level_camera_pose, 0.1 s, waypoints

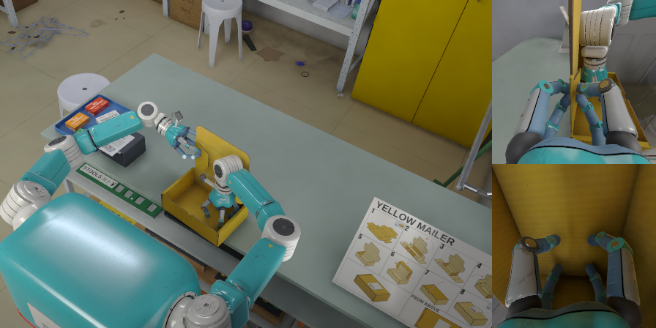R 20 1254 921, -8 99 -10, 99 9 7, 57, tips 0 -35 123, 35 0 123, 0 35 123, -36 0 123. L -51 1097 1054, 83 21 -52, -25 -69 -68, 10, tips 0 12 118, 10 0 118, 0 -11 118, -12 0 118. Base. Camera 2072, 6 73 68, 100 -9 0
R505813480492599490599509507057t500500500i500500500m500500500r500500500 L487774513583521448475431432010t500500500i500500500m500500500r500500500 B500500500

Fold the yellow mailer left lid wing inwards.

R505816480491599489599510507065t500499500i514500503m500508502r501500500 L489775513582521447474431433000t500497498i489500494m500512493r512500494
